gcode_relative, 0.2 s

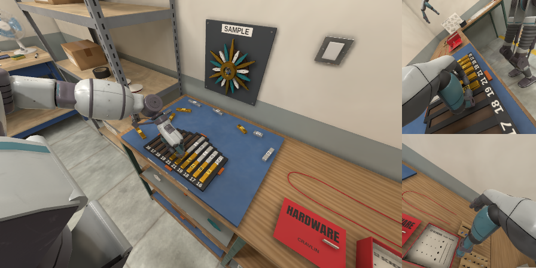R 556 -414 320, 0 0 -100, 100 0 0, 119, tips 21 -14 152, 30 130 154, 6 130 155. L 450 428 36, 0 -13 -99, -1 99 -13, 5, tips 24 -40 133, 27 -75 136, 9 -56 79. Base. Head 39 44. Camera 168 51 619, 56 45 -70, 63 -78 0

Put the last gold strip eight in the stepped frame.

T2 G91 G1 X-0.1 Y-0.1 Z-1.0 A0.0 B0.0 C0.0 S4.2
T2 M100 (thumb) -0.3 6.7 2.7
T2 M100 (index) -0.7 -5.1 1.7
T2 M100 (middle) 0.0 1.0 1.1
